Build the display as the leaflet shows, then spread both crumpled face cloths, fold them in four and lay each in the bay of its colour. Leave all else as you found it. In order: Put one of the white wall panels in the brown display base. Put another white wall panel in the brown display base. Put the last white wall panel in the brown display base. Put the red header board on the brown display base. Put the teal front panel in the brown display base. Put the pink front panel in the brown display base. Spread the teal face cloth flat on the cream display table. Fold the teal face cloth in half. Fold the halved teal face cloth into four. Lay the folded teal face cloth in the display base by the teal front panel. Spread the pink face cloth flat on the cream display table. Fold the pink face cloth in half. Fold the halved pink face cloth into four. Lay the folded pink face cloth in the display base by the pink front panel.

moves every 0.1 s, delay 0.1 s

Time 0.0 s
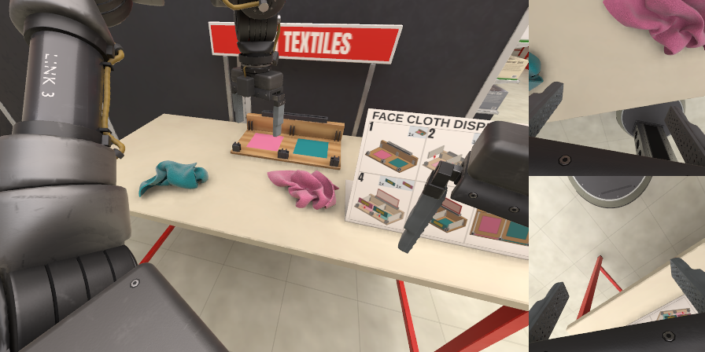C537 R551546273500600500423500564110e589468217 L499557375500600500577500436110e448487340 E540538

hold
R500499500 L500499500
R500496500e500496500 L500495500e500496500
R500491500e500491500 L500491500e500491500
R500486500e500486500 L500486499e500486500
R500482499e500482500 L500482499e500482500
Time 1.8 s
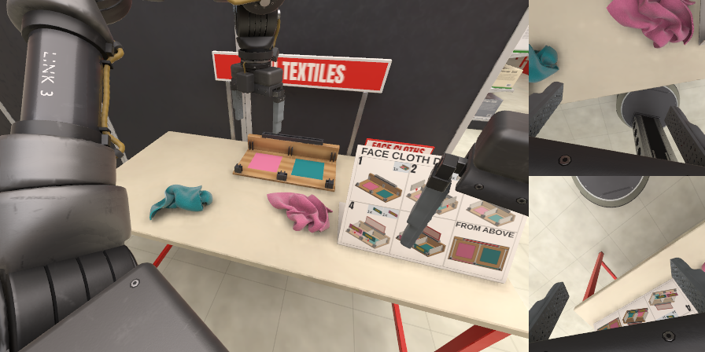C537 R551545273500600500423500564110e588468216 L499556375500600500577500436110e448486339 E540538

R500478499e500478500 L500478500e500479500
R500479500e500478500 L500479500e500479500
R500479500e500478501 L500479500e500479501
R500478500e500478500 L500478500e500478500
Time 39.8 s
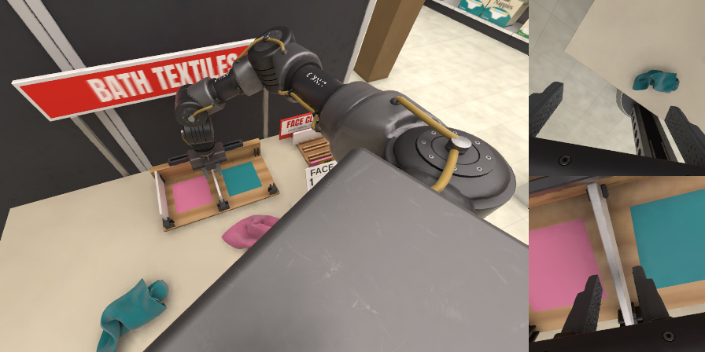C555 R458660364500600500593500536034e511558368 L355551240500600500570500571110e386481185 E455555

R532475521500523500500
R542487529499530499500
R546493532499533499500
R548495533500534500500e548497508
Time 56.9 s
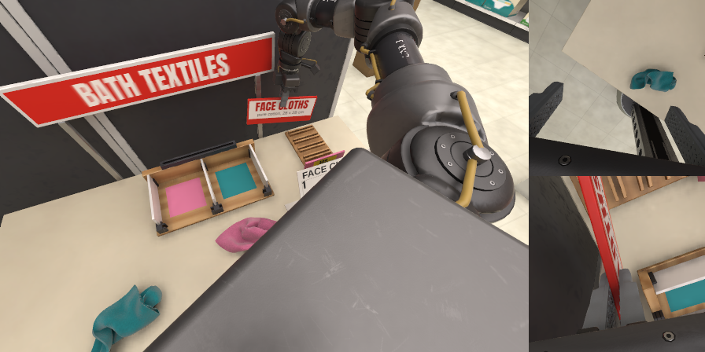C556 R517629418490599496522498402008e555542369 L352549236499600499570501571110e380482178 E455555

hold
R496499502 L508495503
R497500504
R497499502
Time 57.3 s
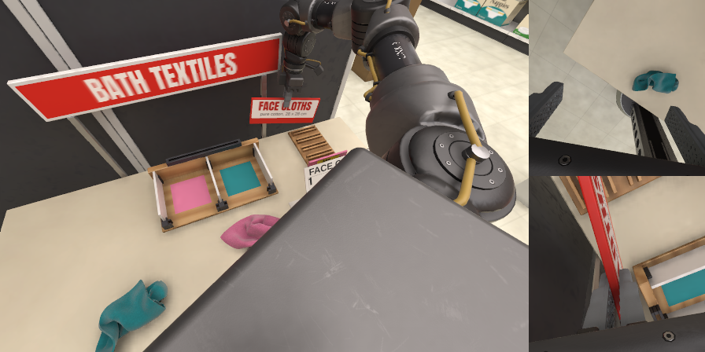C555 R522628421489599494519497402008e559543374 L355550240500600500570500571110e386481185 E455555

R496498498
R500497490
R506497480
R510497472502497498500
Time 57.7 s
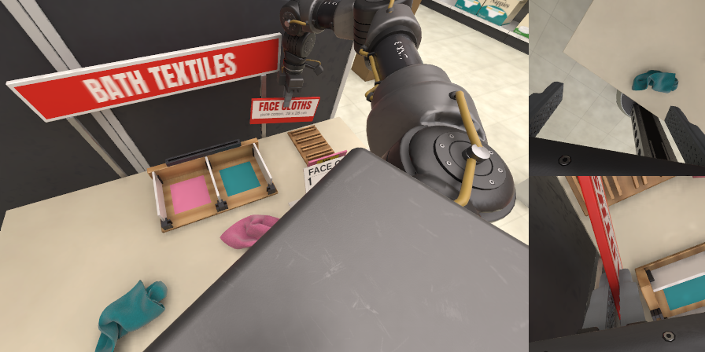C555 R523628421490599495521498402008e562543374 L355550240500600500570500571110e387480185 E455555

R507497468501498499500
R489498472501496498500e507493498
R468500477501494497500e483490503
R451500480501493495500 L497502501e501501500
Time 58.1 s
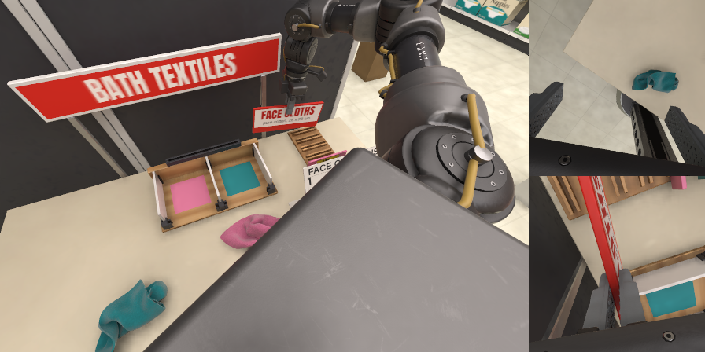C555 R523628410493600498525500403008e570542372 L355550240500600500570500571110e385481186 E455555

R446499480502492494500
R441497479502492496500
R444500478501494497500e446494503
R441499479501496498500e444494500
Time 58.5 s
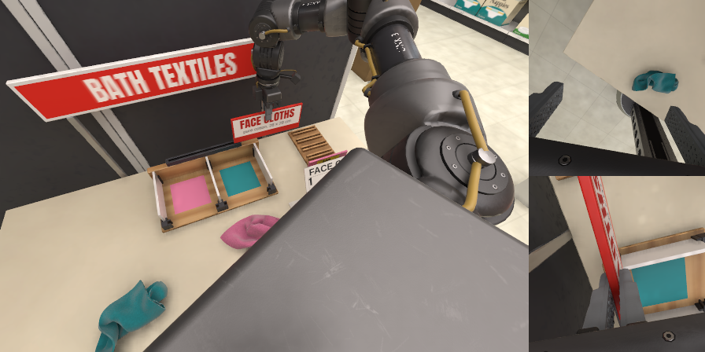C555 R503627401500600500535500407008e554538375 L355550240500600500570500571110e387480185 E455555

R438499480e440495496
R435501481
R434501481
R434500480
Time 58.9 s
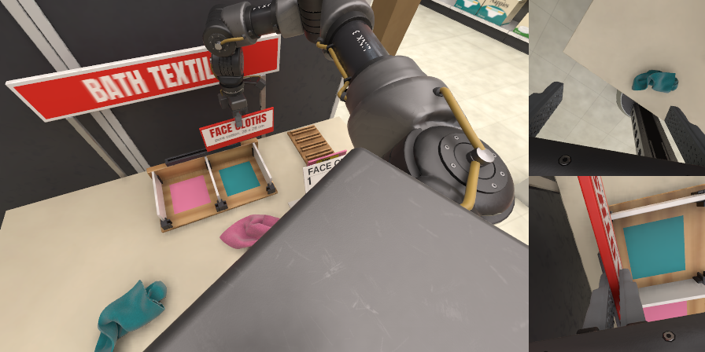C555 R478627393502600501539500408008e529536374 L355550240500600500570500571110e386480186 E455555

R436500480
R447500483 L501499498
R461500488 L501499499
R479500494
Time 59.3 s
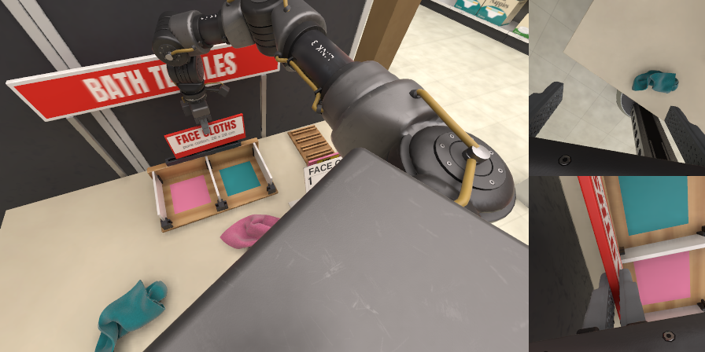C555 R453628386502600501539500408008e506539366 L355550240500600500570500571110e387480186 E455555

hold
hold
hold
hold
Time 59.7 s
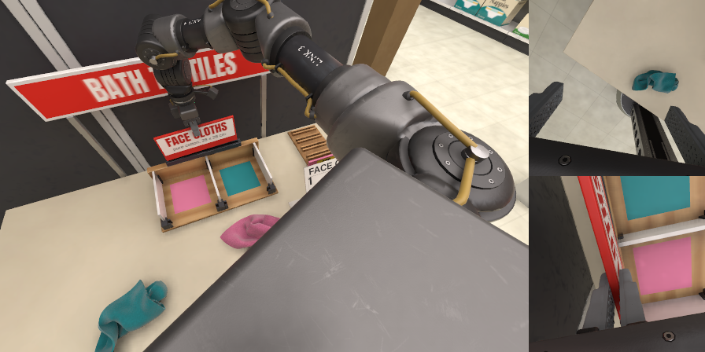C555 R447628384502600501539500408008e500539363 L355550240500600500570500571110e387480186 E455555

R499504505500501501500
R498509509499502501500
R500509507
R500504503500500501500 L500500501
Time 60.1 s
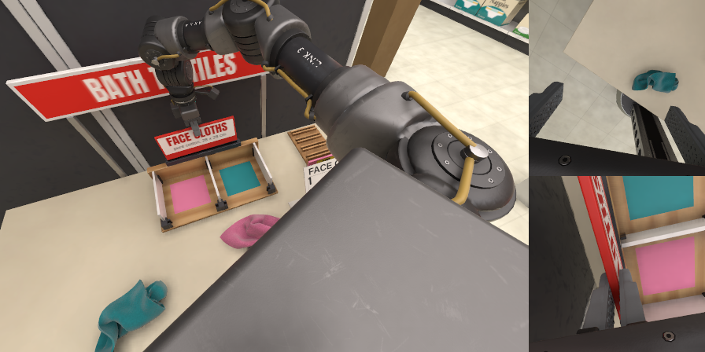C555 R447630386501600501537500407008e500541364 L355550240500600500570500571110e387480186 E455555

hold
hold
hold
hold
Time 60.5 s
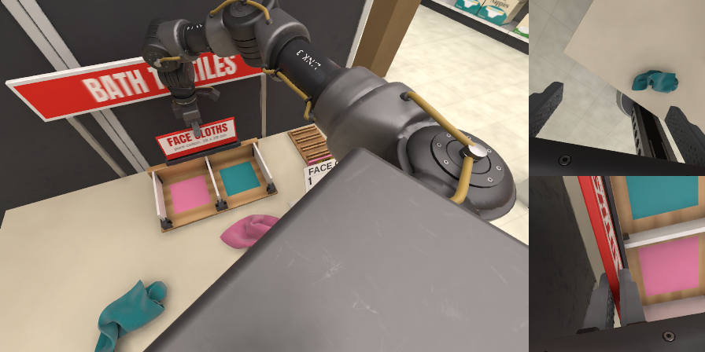C555 R447631387500600501537500407008e500542363 L355550240500600500570500571110e387480186 E455555

hold
R499499500
hold
hold
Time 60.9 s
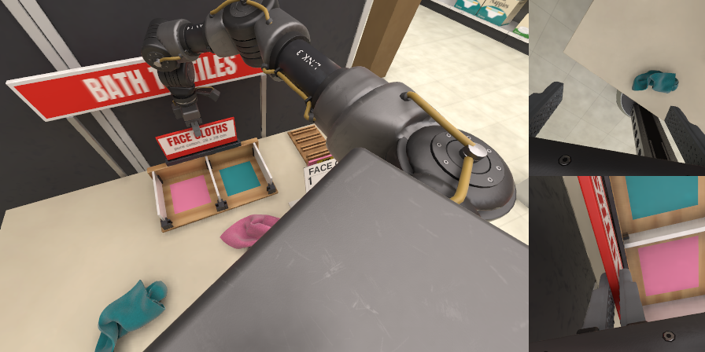C555 R447631387500600501537500407008e500542363 L355550240500600500570500571110e387480186 E455555

hold
R500500499
R500503500
R501505500
R501506500
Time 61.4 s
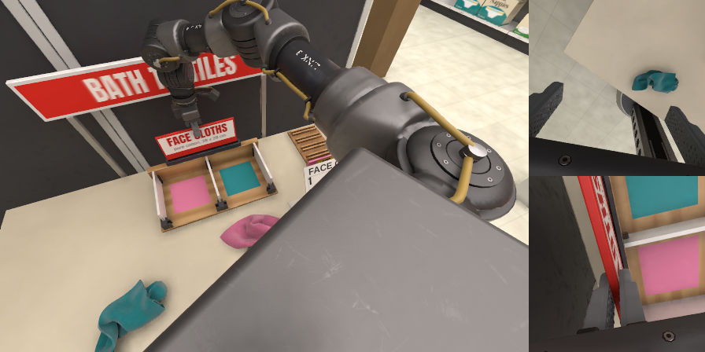C555 R446631387500600501537500407008e499542363 L355550240500600500570500571110e387480186 E455555

R500505499
R499505500
R500505500
R500506500
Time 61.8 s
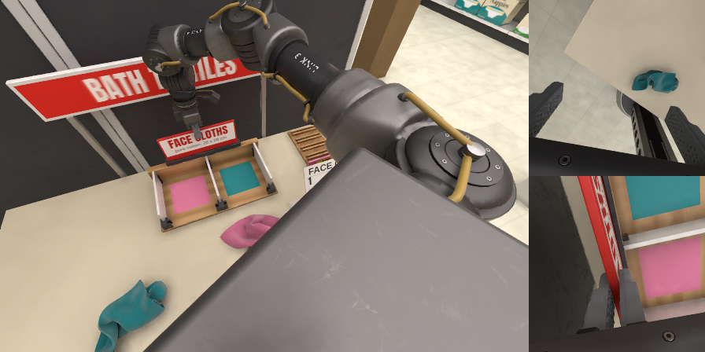C555 R447634387501600500537500407008e499544363 L355550240500600500570500571110e387480186 E455555

R500506500
R500506500
R500505500
R500504500
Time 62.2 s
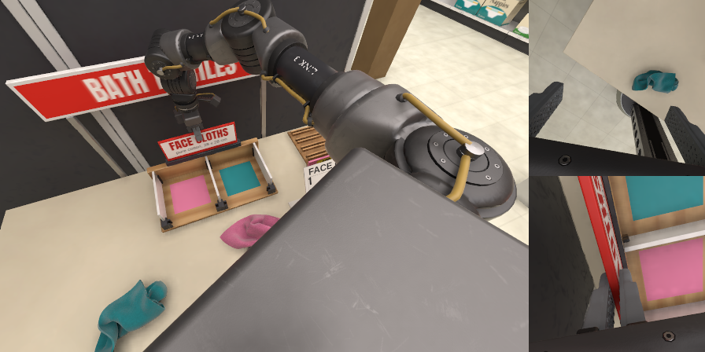C555 R447636387500600500537500407008e499546363 L355550240500600500570500571110e387480186 E455555

R500499500
hold
hold
hold
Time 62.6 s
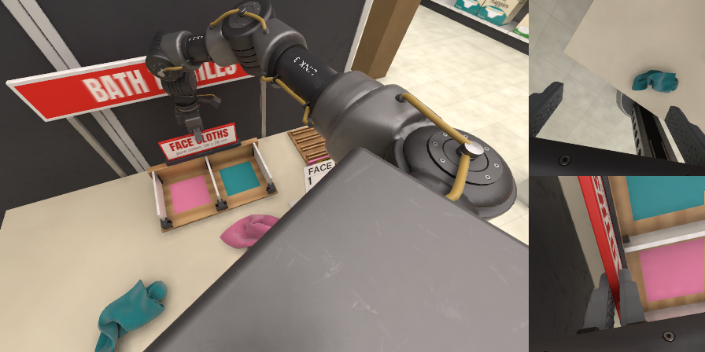C555 R447637387500600501537500407008e499546363 L355550240500600500570500571110e387480186 E455555

hold
hold
R499500500500500500526
hold
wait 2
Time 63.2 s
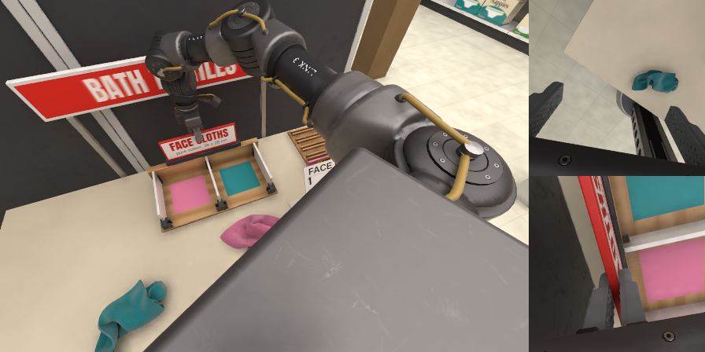C555 R446637387500600500537500407015e498546363 L355550240500600500570500571110e387480186 E455555

hold
hold
R501499500
R500489500
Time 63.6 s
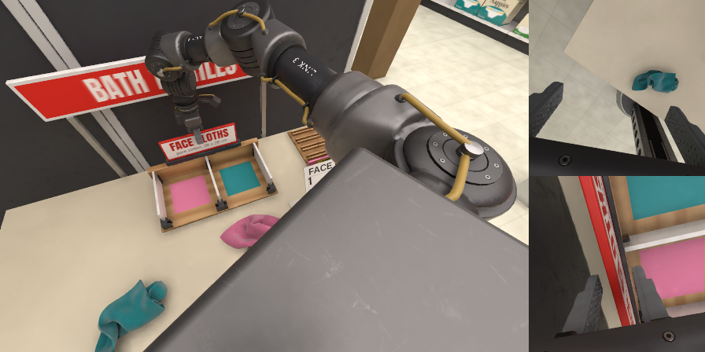C555 R446637387500600500537500407034e498546363 L355550240500600500570500571110e387480186 E455555

R500475500
R507464496
R519464491e528467511
R535474485e542470516
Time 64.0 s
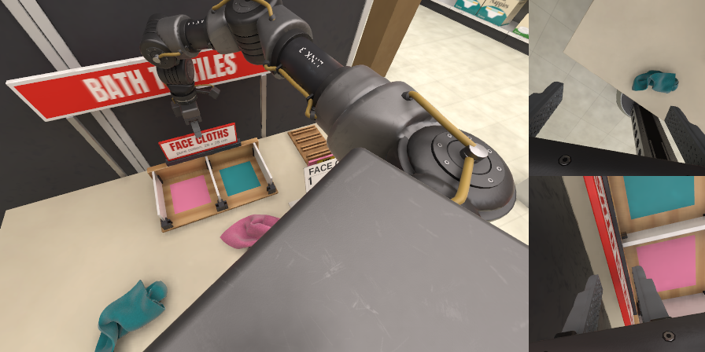C555 R447629386500600500537500407034e501541364 L355550240500600500570500571110e387480186 E455555

R548488481e552479518
R557501481e556488517
R561508484499499500500e559496515
R564515489499498499500e559502512
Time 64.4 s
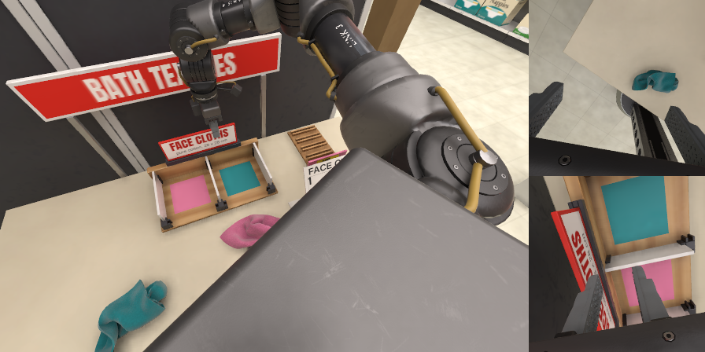C555 R464622380500600501537501407034e520531371 L355550240500600500570500571110e387480186 E455555

R563519494499497500500
R565523498499497500500
R566523500499497500500
R567524500500496499500
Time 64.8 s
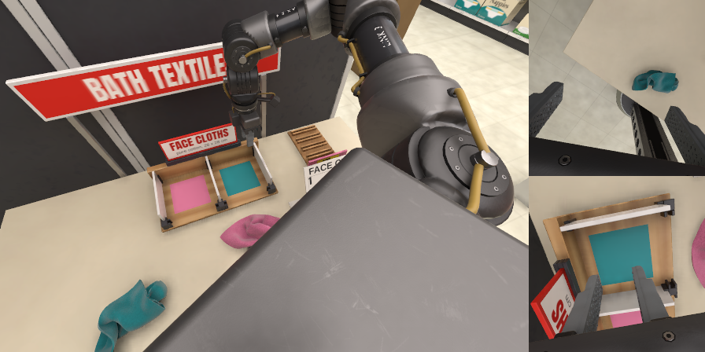C555 R493630377500600500541501409034e545534375 L355550240500600500570500571110e387480186 E455555

R568524500500496500500
R567523500500497500500
R565523500499497500500
R557520500e553520483
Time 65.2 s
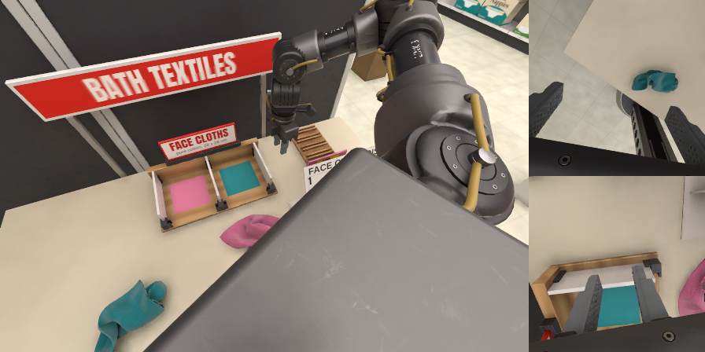C555 R520640377500600500545500411034e570541372 L355550240500600500570500571110e387480186 E455555

R544515500500498500500
R527509500
R510504500
hold
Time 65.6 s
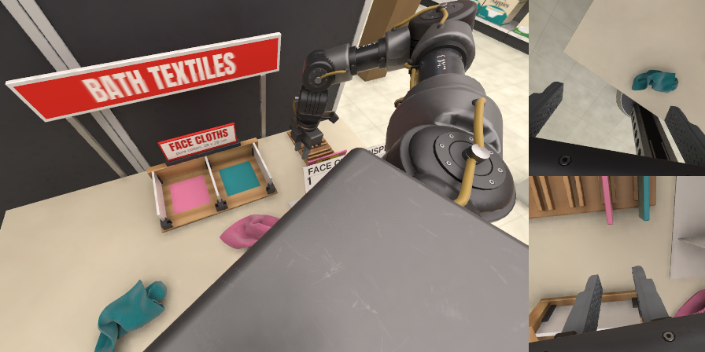C555 R535646377499600500548500412034e587547366 L355550240500600500570500571110e386480186 E455555

hold
hold
B500500497
B500500486
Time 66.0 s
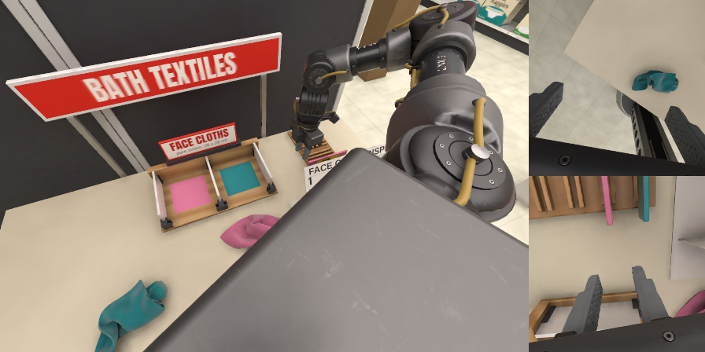C555 R536646377500600500548500412034e588547366 L355550240500600500570500571110e387480186 E455555

B500500469
R501500501 L501500502 B500500456
R502500501500500500500 B500500456
B500500469
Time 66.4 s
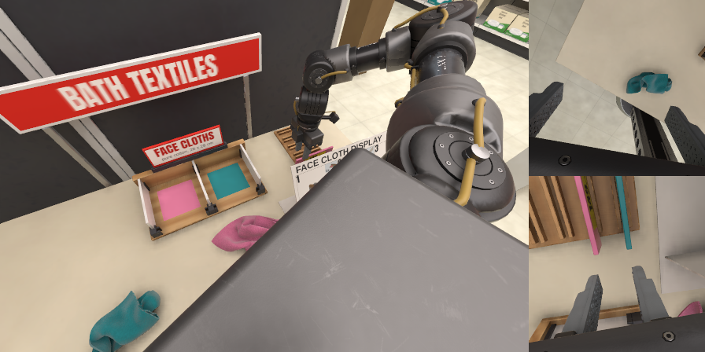C555 R536646377500600500547500412034e586547367 L355550240500600500571500571110e388480184 E455555

R500500500
R497499499 L498500496
hold
hold
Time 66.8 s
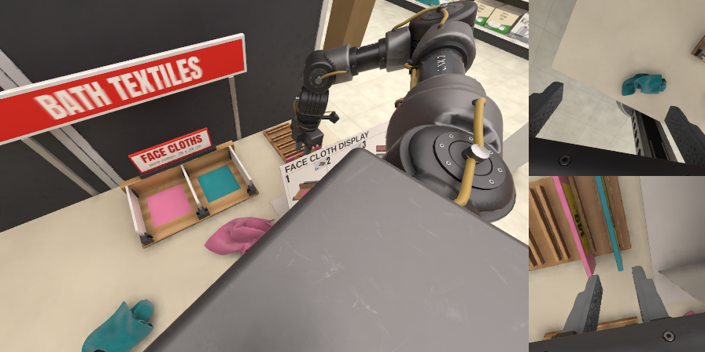C555 R536646377500600500548500412034e588547366 L355550240500600500570500571110e386480186 E455555

hold
R502501501
hold
hold
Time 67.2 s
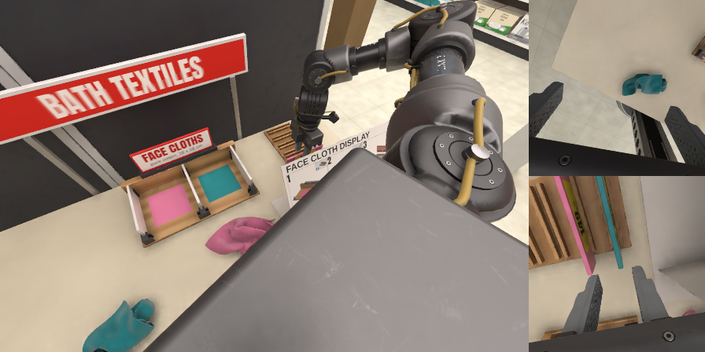C555 R536646377500600500548500412034e587547366 L355550240500600500570500571110e386480185 E455555

hold
hold
R509510505
R520521511
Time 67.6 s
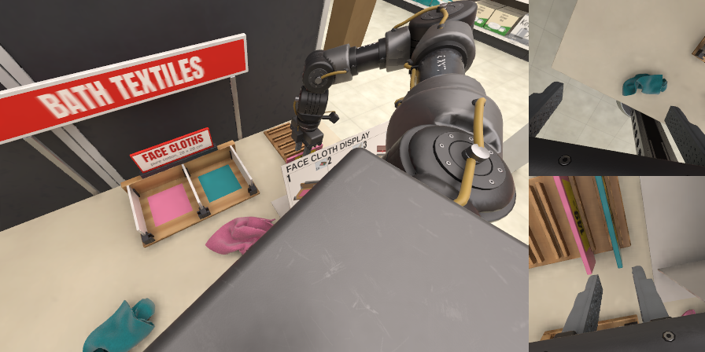C555 R536646377500600500548500412034e588547366 L355550240500600500570500571110e387480186 E455555

R529530514
R529533514
R523534511
R515532508
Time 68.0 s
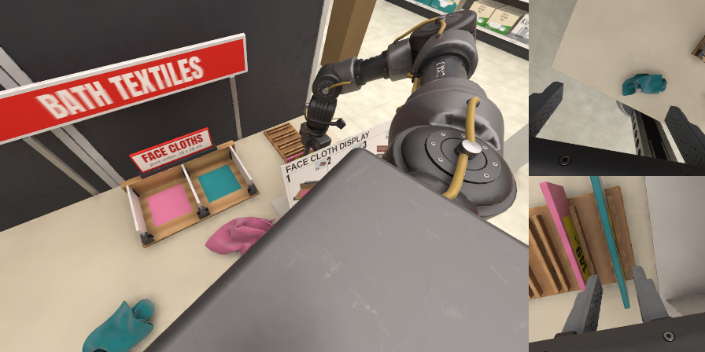C555 R545656382500600500547500412034e591551364 L355550240500600500570500571110e386480186 E455555

R507529504
R503525501
R500515500
hold
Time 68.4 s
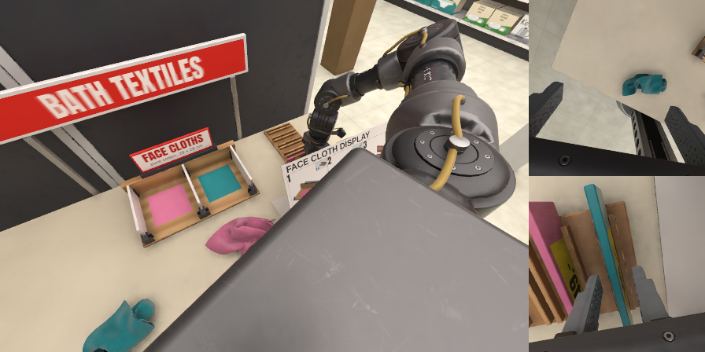C555 R549670384500600500548500412034e588555365 L355550240500600500570500571110e387480186 E455555

hold
R500499500500500500466
hold
R500500500
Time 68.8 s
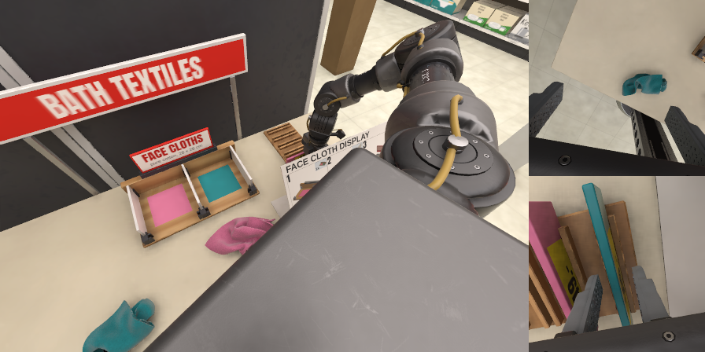C555 R549670384500600500548500412034e587556366 L355550240500600500570500571110e387480186 E455555

hold
hold
hold
hold
hold
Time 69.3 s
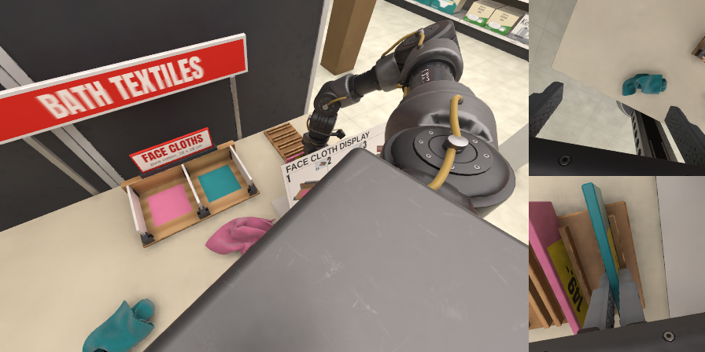C555 R549670384500600500548500412007e587556366 L355550240500600500570500571110e387480186 E455555

R500486500
R499471500
R495458497
R488454492
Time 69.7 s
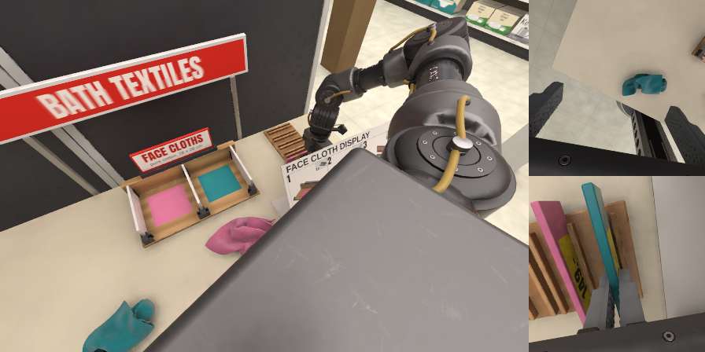C555 R549665384500600500548500412007e590554364 L355550240500600500570500571110e387480186 E455555

R473459484
R459471476
R448486471
R443497468
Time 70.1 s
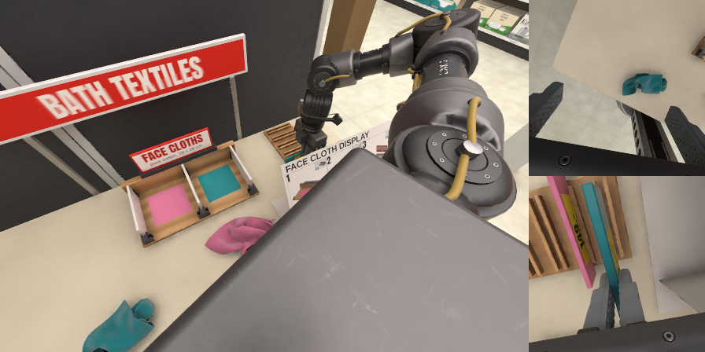C555 R539649379500600500547500412007e590550365 L355549240500600500570500571110e386480186 E455555

R441503466e443501522
R442505467500499500500
R443508467
R443511466
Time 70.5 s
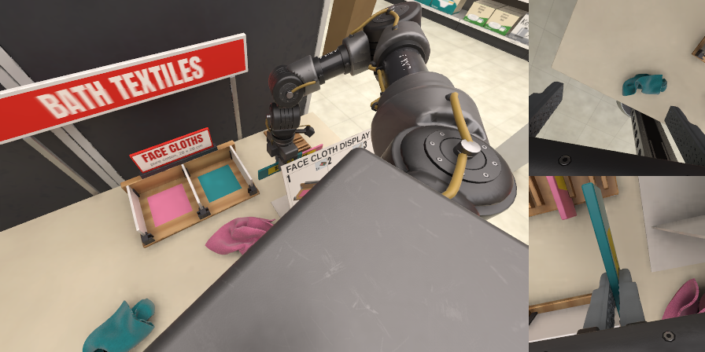C555 R514649364501600500548500412007e569550373 L355550240500600500570500571110e387480186 E455555

R443512467e431510505
R443513467
R444513467
R446512468
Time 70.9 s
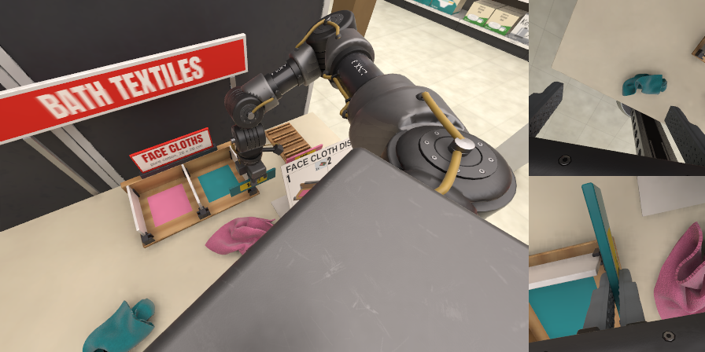C555 R491655350501600500548500412007e540555375 L355550240500600500570500571110e387480186 E455555

R455509474
R468507481500499501500
R483504490
hold
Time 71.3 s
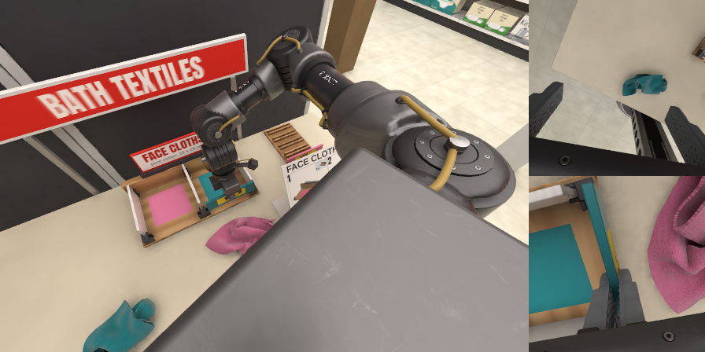C555 R474658341500600500549500413007e520560371 L355550240500600500570500571110e387480186 E455555

hold
hold
hold
hold
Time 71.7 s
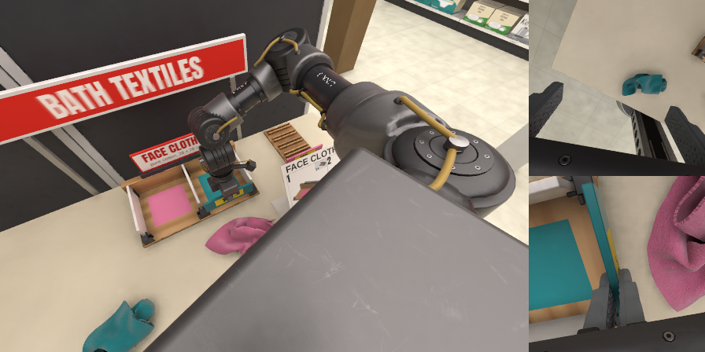C555 R474659340500600500549500413007e518561370 L355550240500600500570500571110e386480186 E455555

R496504506
R494508511500501500500
R495507509
R498503504
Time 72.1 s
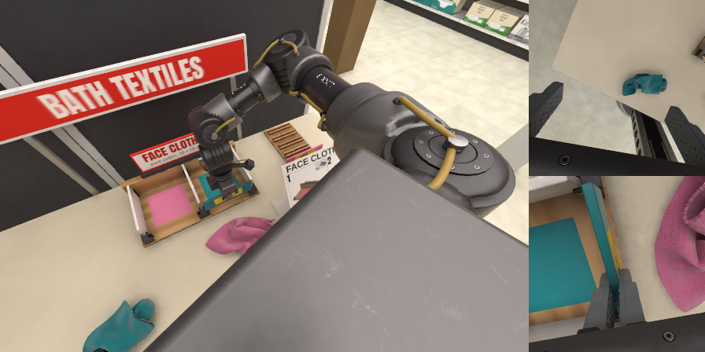C555 R472660343500600500549500413007e518562370 L355550240500600500570500571110e387480186 E455555

hold
hold
hold
hold
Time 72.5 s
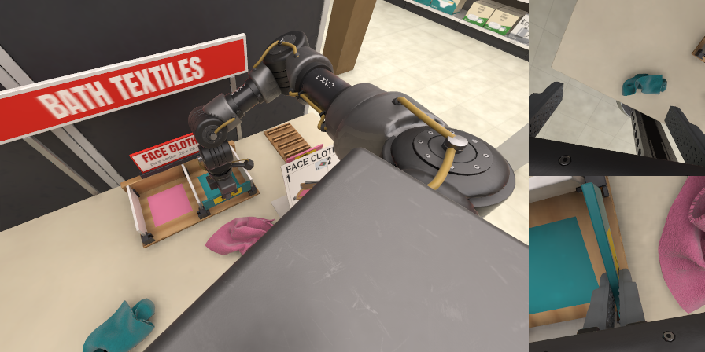C555 R472661344500600500548500412007e518562370 L355550240500600500570500571110e387480186 E455555

hold
R501500501
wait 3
R500501500e498497500
R500503500
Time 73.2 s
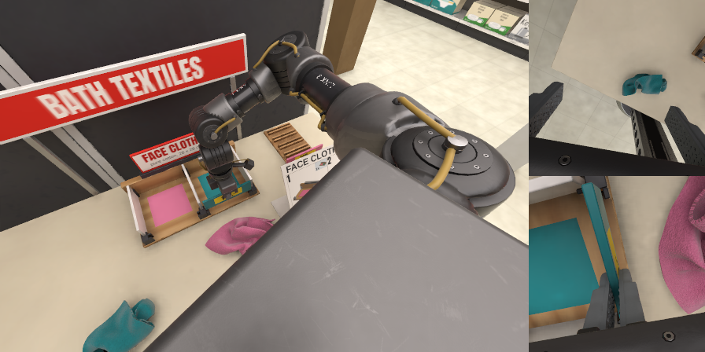C555 R472661344500600500548500412007e518562370 L355550240500600500570500571110e387480186 E455555

R500505500
R501506499
R501506500
R501506500
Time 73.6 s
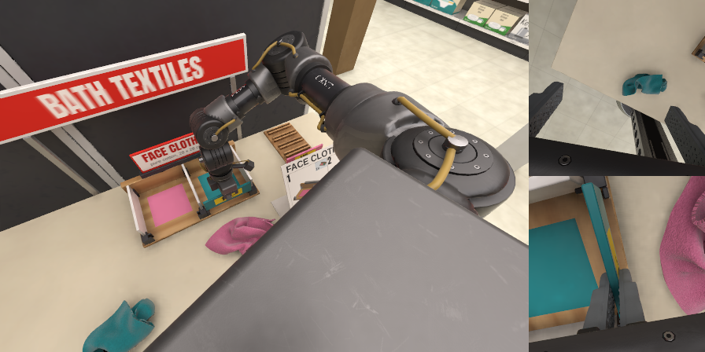C555 R472663344500600500548500412007e517562370 L355550240500600500570500571110e387480186 E455555

R501507500
R501507500
R500506501
R500506500
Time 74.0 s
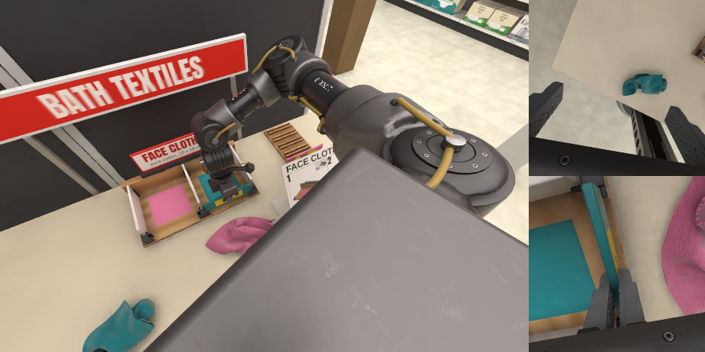C555 R472665344500600500548500412007e517564370 L355550240500600500570500571110e387480186 E455555

R501506500
R501506500
R500506500
R500506500
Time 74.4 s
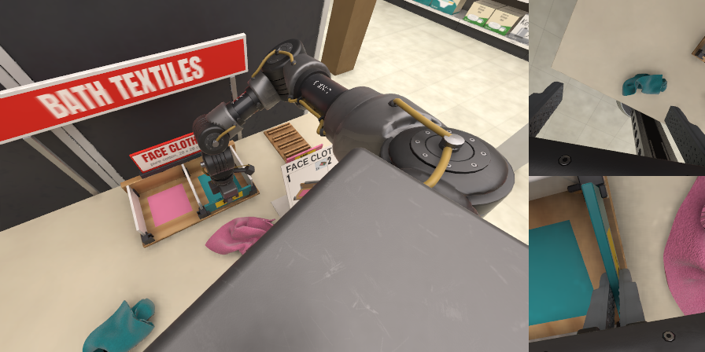C555 R472668344500600500548500412007e517566369 L355550240500600500570500571110e387480186 E455555

R500505500
R500500500
hold
hold
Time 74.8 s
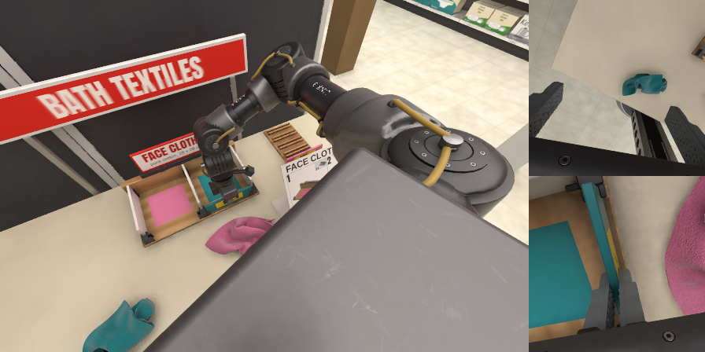C555 R472669344500600500548500412007e517567369 L355550240500600500570500571110e387480186 E455555

hold
hold
hold
R500500500500500500527
hold
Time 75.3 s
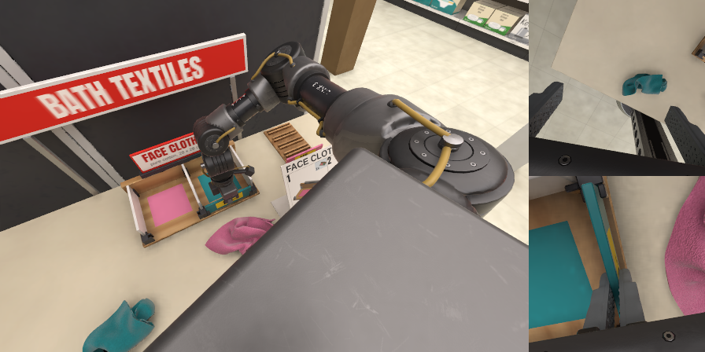C555 R472669344500600500548500412007e517567369 L355550240500600500570500571110e387480186 E455555

hold
hold
R500498500
R500486500
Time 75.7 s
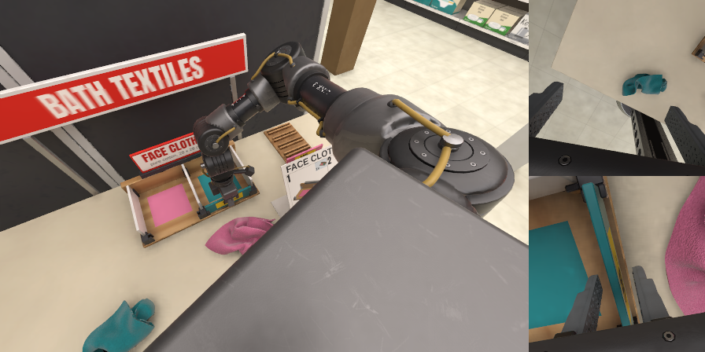C555 R472669344500600500548500412034e517567369 L355550240500600500570500571110e387480186 E455555

R501472501
R502459502
R506453504
R517459512
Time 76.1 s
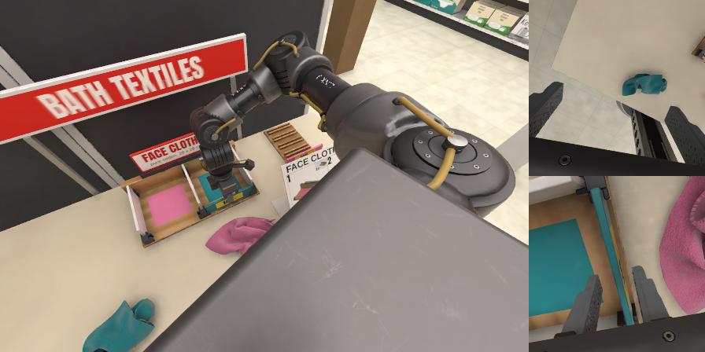C555 R473659344500600500548500412034e519561371 L355550240500600500570500571110e387480186 E455555

R530471522e535475510
R542481532
R550487539
R555492542
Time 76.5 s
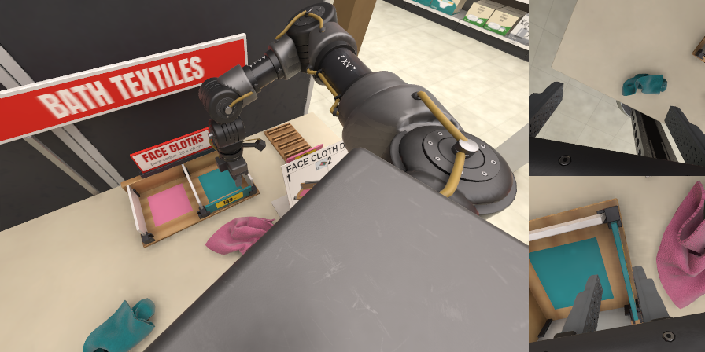C555 R483646352500600500548500412034e532550375 L355550240500600500570500571110e387480186 E455555

R556494542
R555497541e561494496
R555500541e556494491
R555503542
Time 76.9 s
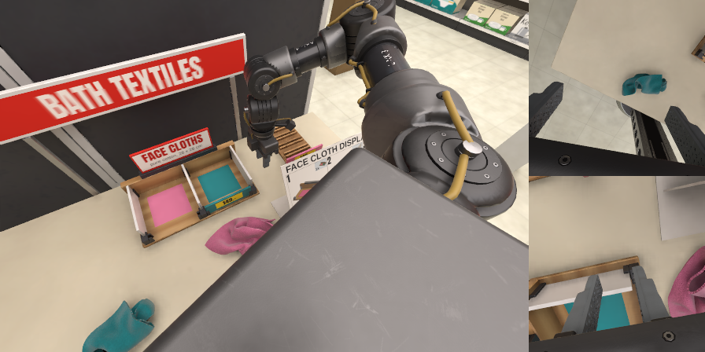C555 R505643369500600500548500412034e559548375 L355550240500600500570500571110e386480186 E455555

R552505540
R545506534
R533504525
R518502514
